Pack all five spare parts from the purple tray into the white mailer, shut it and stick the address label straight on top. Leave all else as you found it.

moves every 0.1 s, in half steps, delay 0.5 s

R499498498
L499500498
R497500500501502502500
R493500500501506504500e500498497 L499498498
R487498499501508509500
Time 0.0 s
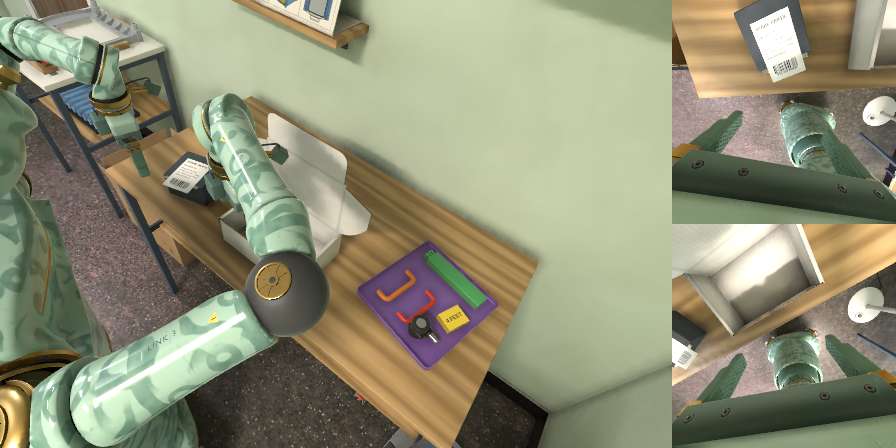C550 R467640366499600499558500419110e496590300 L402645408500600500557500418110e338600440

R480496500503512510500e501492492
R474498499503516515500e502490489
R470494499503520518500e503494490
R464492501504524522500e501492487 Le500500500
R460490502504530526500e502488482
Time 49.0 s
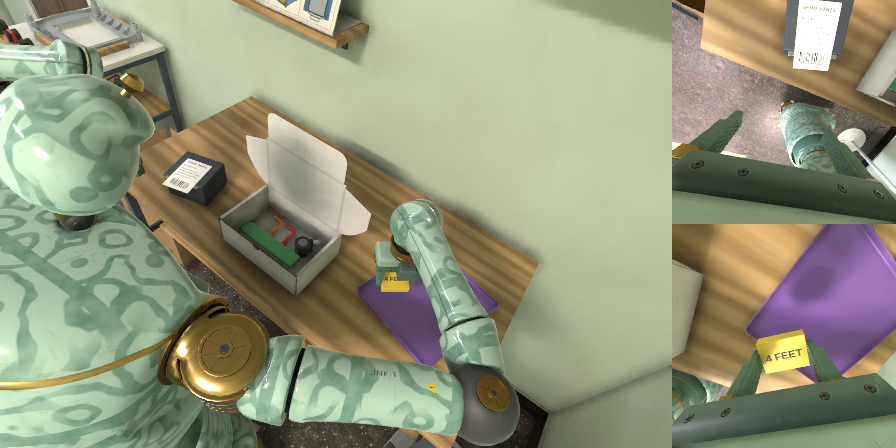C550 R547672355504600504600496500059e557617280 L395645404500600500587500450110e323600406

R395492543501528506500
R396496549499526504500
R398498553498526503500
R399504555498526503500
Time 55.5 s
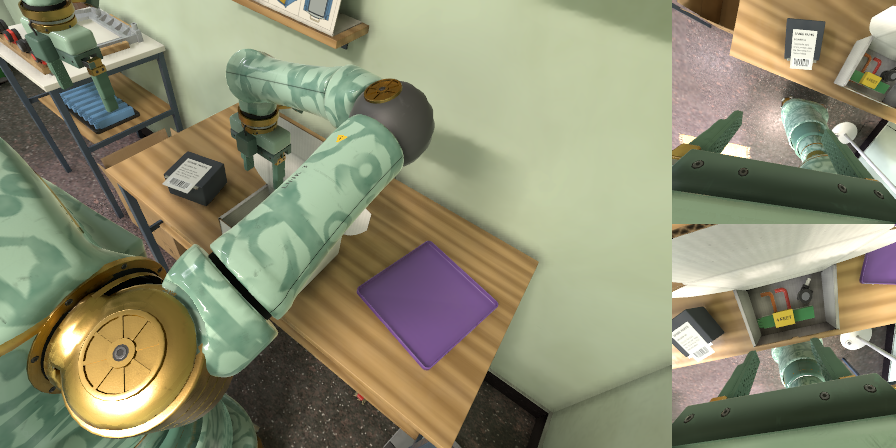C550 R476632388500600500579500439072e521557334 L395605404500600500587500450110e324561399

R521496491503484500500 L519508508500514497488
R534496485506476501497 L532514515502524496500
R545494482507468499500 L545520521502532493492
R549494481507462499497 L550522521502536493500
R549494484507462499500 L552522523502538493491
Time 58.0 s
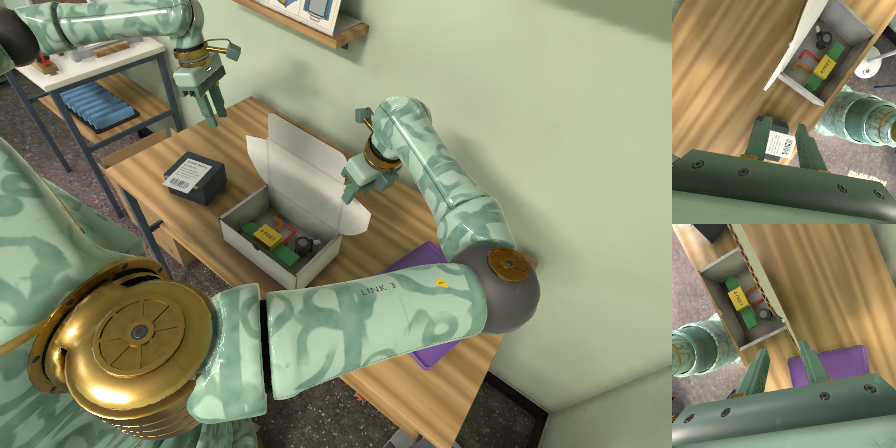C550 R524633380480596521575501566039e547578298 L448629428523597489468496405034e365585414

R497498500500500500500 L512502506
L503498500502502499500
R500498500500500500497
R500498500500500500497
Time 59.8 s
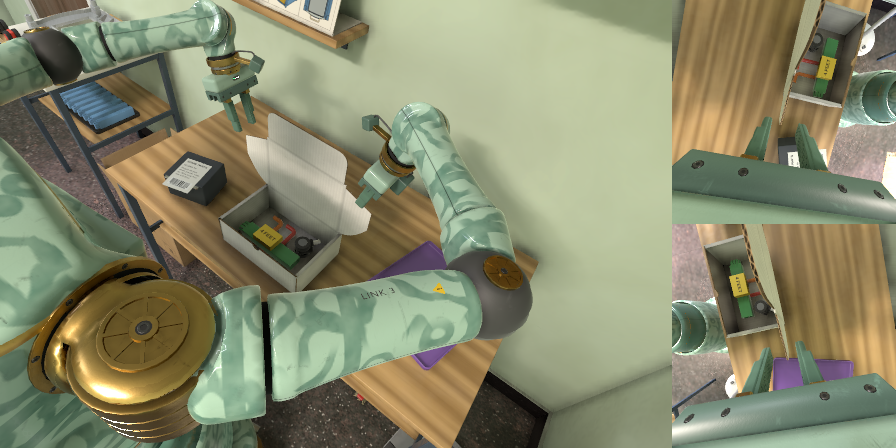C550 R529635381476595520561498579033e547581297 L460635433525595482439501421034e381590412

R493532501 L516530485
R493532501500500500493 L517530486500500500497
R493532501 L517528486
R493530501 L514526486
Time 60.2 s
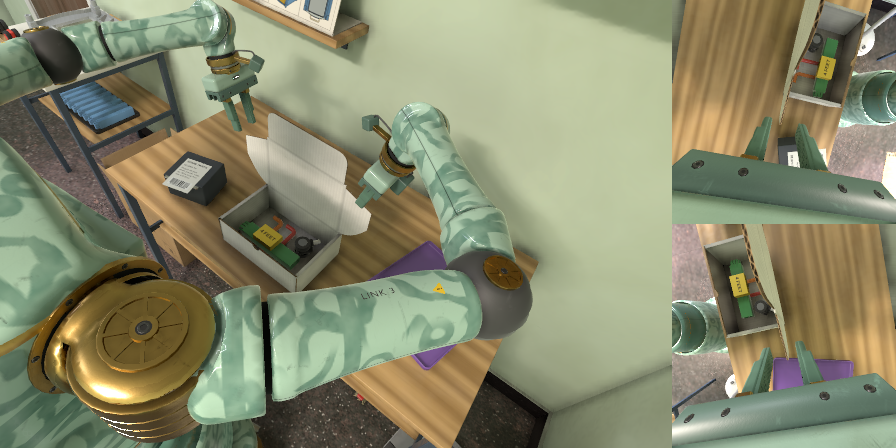C550 R529635381476595520561498579033e547581297 L460635433525595483439501421034e381590412

R496516501 L508516491500500500500
R497504500
hold
R499498498500500500474 L499498498500500500474
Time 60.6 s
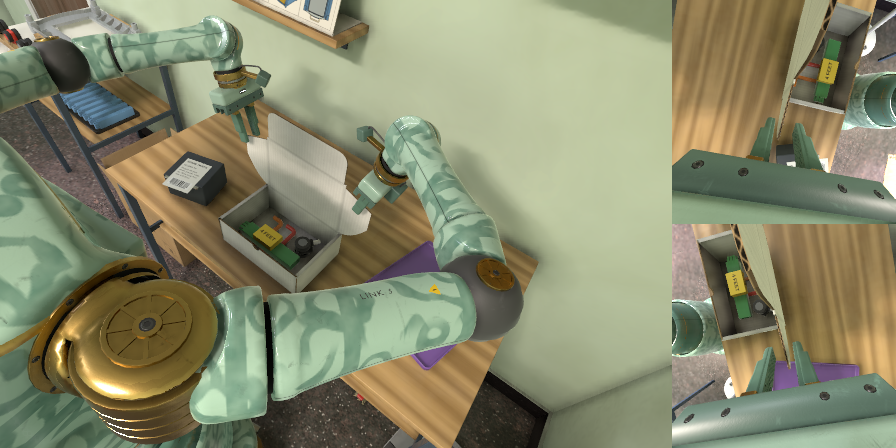C550 R527642381476595520561498579026e547584298 L464642430525595482439501421026e384594411

hold
hold
hold
hold
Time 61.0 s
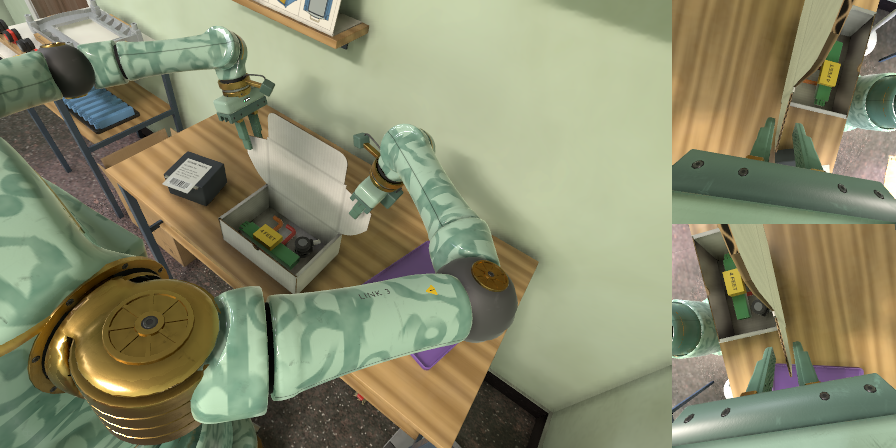C550 R527646382476595520561498579026e546586299 L466645429525595482439501421026e386596410

hold
R498500497500506500500 L498500497500494500500
R496500495500514500500 L498500494500486500500
R492500493500524500500 L495500491498476501500
R490500490500532500500 L493500488498468501500
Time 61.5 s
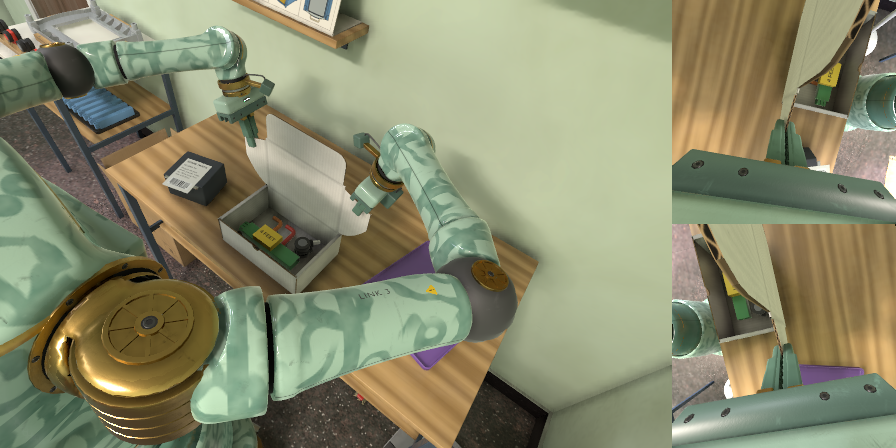C550 R527646382476595520561499579002e546586299 L466645429525595482439501421002e385596410

R487500490500536500500 L493500485500464500500
R487500490500538500500e504486486 L493500485498462501500
R487500493500538500500 L495500484498462501500
R487498493500538500500 L498500484498462501500
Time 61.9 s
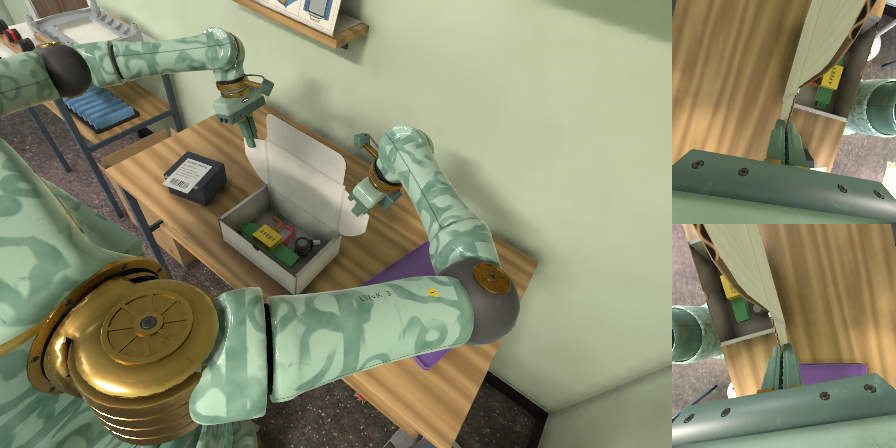C550 R526646381478595522567499574002e547586298 L465645428527595485445502416002e384596410

R485498494500538500500 L498500484498462501500
R485498494500538500500 L498500484498462501500
R485498497500538500500 L500500484498462501500
R483498498500538500500 L500498484498462501500
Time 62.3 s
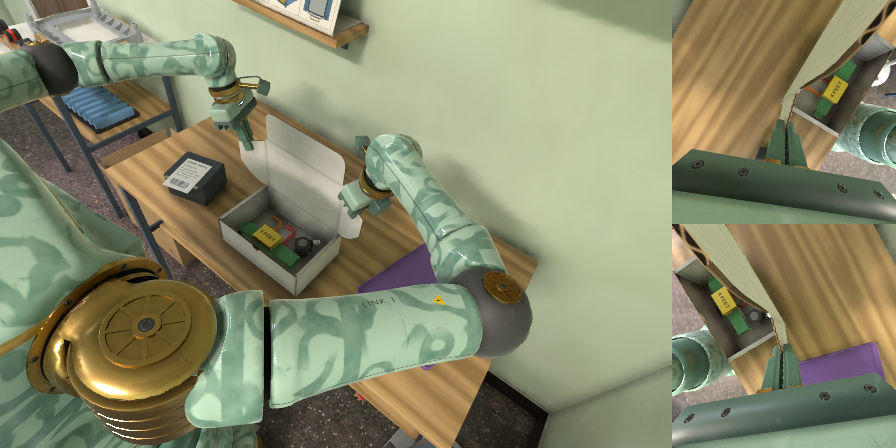C550 R524646379484595527585499553002e548584294 L464645426530595492470502405002e378596411

R484498500500538500500 L500498484500462500500
R484498500500538500500 L503498485500462500500
R483498501500538500500 L505498483500462500500
R483498501500538500500 L506500485500462500500
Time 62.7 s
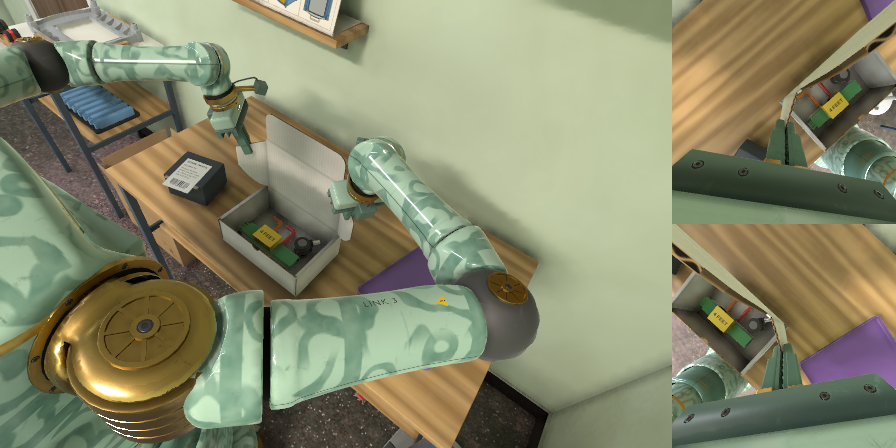C550 R521646378492595531595499530002e548583293 L463645423532595500495501400002e374595412

R484498502500538500500 L506500485500464500500e518484501
R484498505500536500500 L507498487500464500500
R484498505500538500500 L509498485500462500500
R484498505500538500500 L510498487500462500500
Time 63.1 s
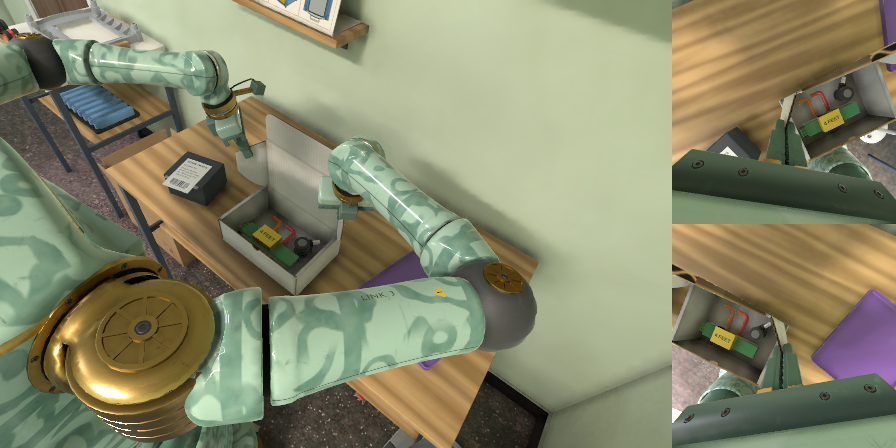C550 R518646377502595532600499497002e548582295 L464645419530595510529501404002e374594412

R485498507500536500500 L511498488500464500500
R485498510500536500500 L511498488500464500500
R485498510500536500500 L514498489500462500500
R485498510502536499500 L514498489502464499500
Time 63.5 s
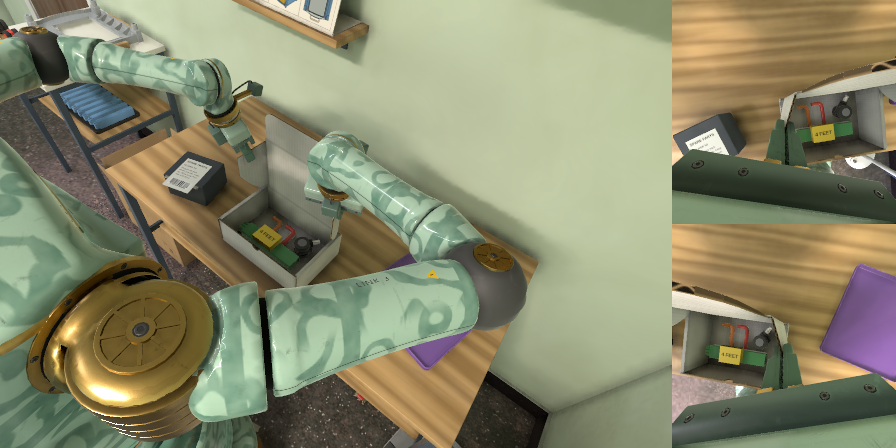C550 R515646378511595530595499468002e547581300 L465645416527595518555500417002e377591412

R484500505507532497500 L509500485506470495500
R480504498514524492500 L501504482512476490500
R479510486520512484500e494502512 L491510476520488484500
R477516478527502479500e495510509 L485516471528498480500
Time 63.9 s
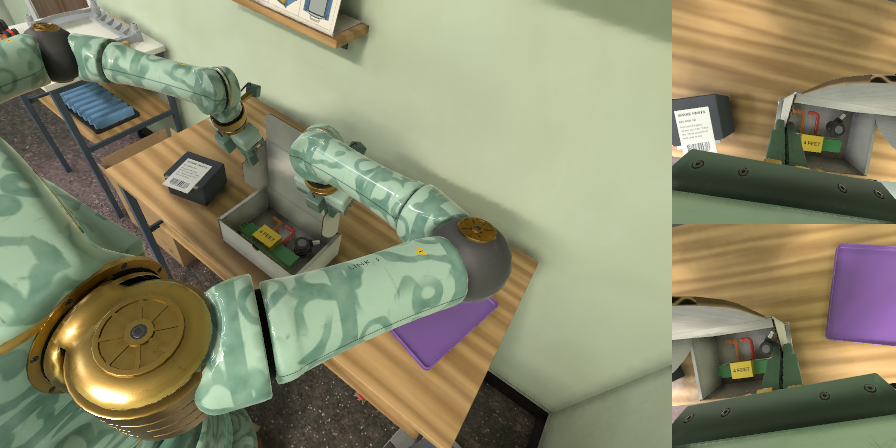C550 R512646379519595526581500442002e544579307 L467645414520595524577500436002e383589412

R476520476528498478500 L482520471529502479500
R476524476528498475500 L483524473532502479500
R477526478528498475500 L484526474532502479500
R480528478528496475500e485578507 L484528474532504479500
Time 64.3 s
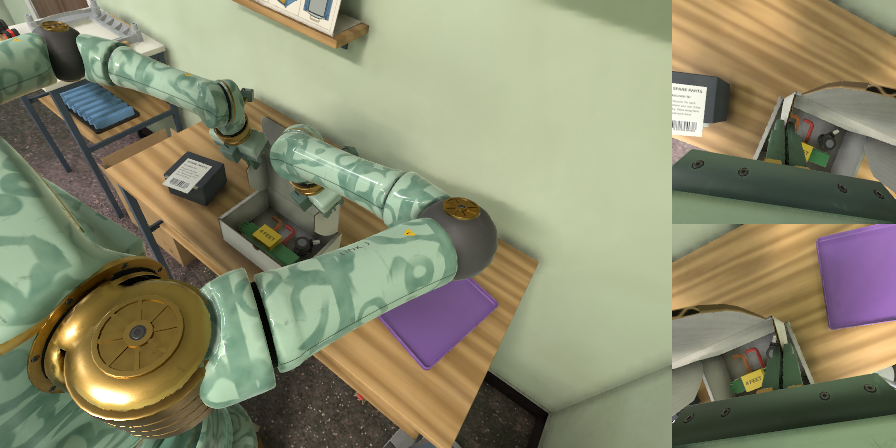C550 R509647379529592527566502425002e541578313 L468646411519592534590498456002e388587411

R481530479527494473500e486604488 L484530477533508481500
R484530480524492473500e481608477 L485530478533510484500
R485532481523490471500e481598469 L488530482533510487500e485562478
R488530484522488473500e479584468 L489530483533510487500e479572473
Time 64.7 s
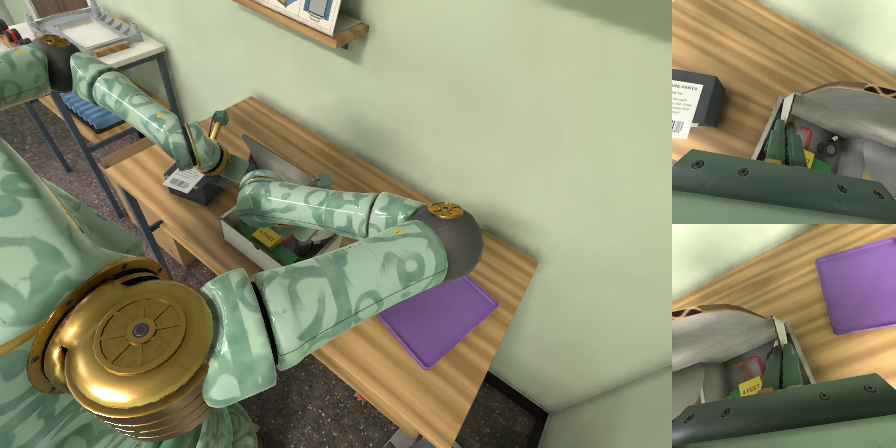C550 R505651374542579544566507425002e540583315 L464650406532579552589493456002e383593411

R490524488515490478500e482560474 L492522486527510492500e478556476
R493516491508494484500e488536484 L495514491517508496500e488534484
R495506497503496490500 L501506494510504500500
hold
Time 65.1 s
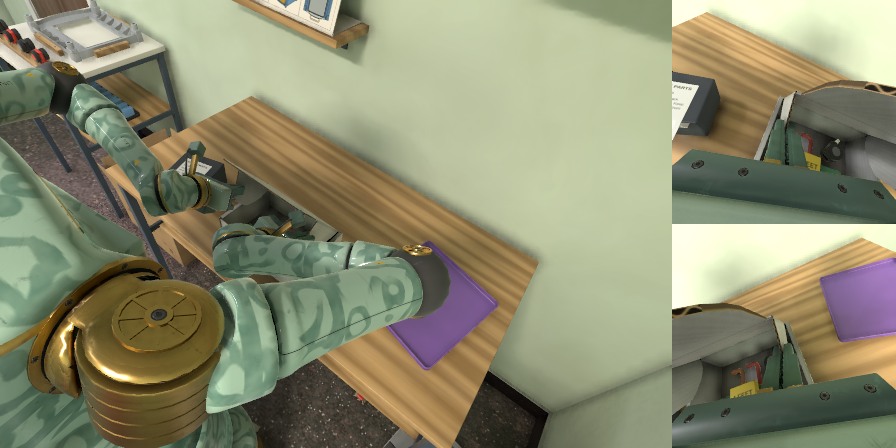C550 R502657370554559560569510429002e537602313 L460657402545559567586489451002e381604408

hold
hold
R496498501500498497516
hold
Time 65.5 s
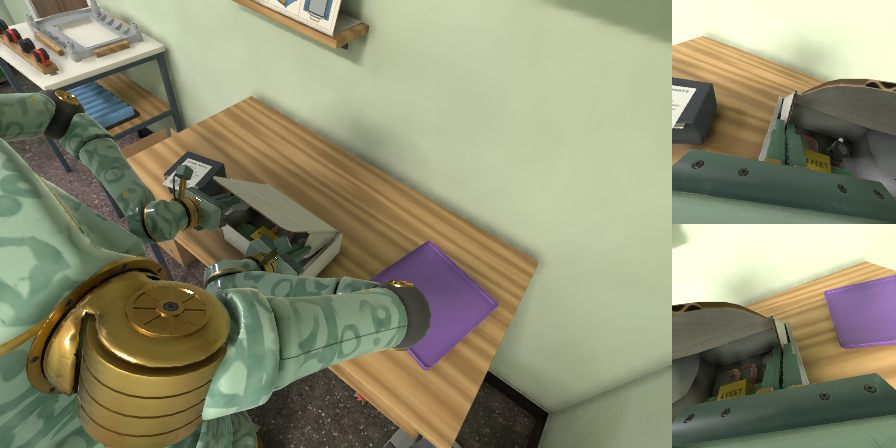C550 R501663367558541570575507434002e534615307 L458662400553542574583492445002e376616404

hold
hold
R493496495497500500500
R483490483495500504500e498518478
R484486467492498512500e508516458
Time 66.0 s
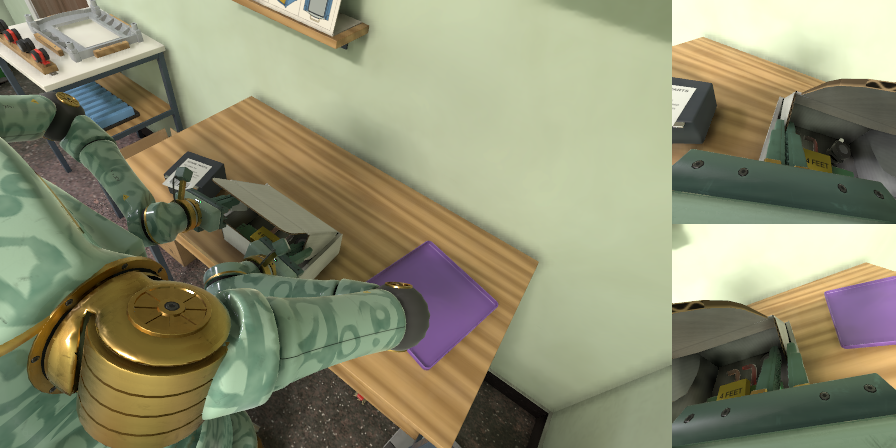C550 R500663367558541570575507434018e533616307 L458662400553541574583492444002e376617403

R492484455492496522500e523496446
R511494456495494529500e540468435
R531510462497494535500e550446419
R546524471500494538504e551434403
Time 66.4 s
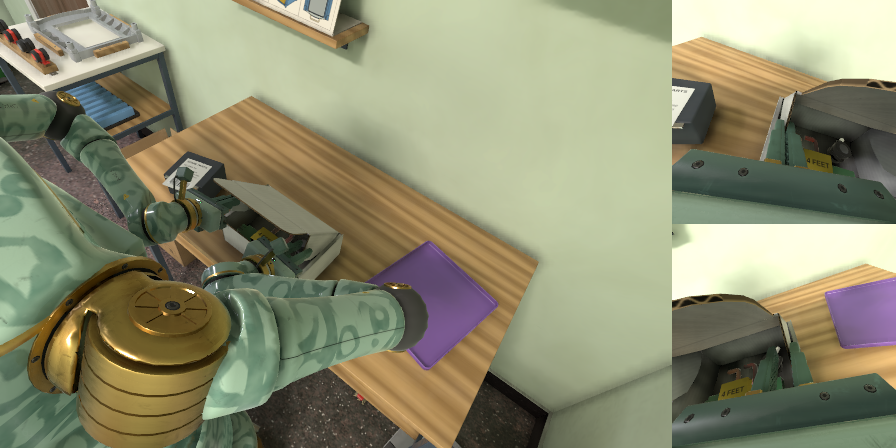C550 R499662366558542570575506434018e533616307 L458662399554542573582493444002e376616404

R555534479500492538500e540432396
R556540481499490537504
R550538483500490538500
R541530488498492540503
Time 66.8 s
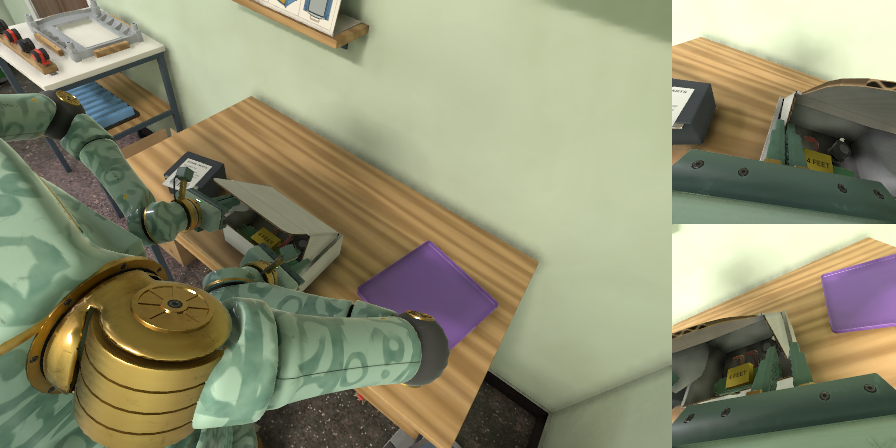C550 R499661357547555569575517436018e538615296 L458662399554542573582493444002e376616404

R532524489497492538500
R522518493497492538500
R515512493498492540500
R509506495498492540505
